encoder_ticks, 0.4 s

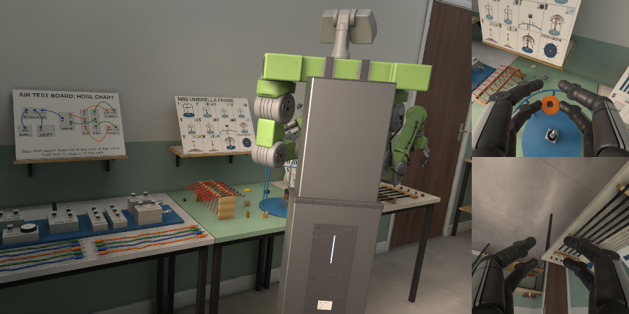R joints 43 -6 62 87 116 154 14, 428 -519 303, 35 -31 -88, 53 84 -9, 39, tips 18 -28 147, 18 27 146, -18 27 146, -18 -27 146. L joints -41 -1 81 46 55 150 -92, 531 79 381, 47 66 -58, 81 -59 -1, 20, tips 19 18 146, 18 -18 146, -18 -19 147, -18 20 147. Torso joints 670. Base. Camera -1236 337 639, 98 -1 -22, 0 -100 7
2537,1977,2757,3035,3366,3795,2202,39,18,-28,147,18,27,146,-18,27,146,-18,-27,146,1586,2036,2973,2575,2678,3760,1002,20,19,18,146,18,-18,146,-18,-19,147,-18,20,147,670,0,0,2048

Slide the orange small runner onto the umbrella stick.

2537,1976,2759,3035,3365,3796,2201,39,18,-28,147,18,28,147,-18,28,147,-18,-28,147,1569,2073,2963,2551,2671,3761,1006,20,19,18,146,18,-18,146,-18,-3,141,-18,2,140,670,0,0,2048
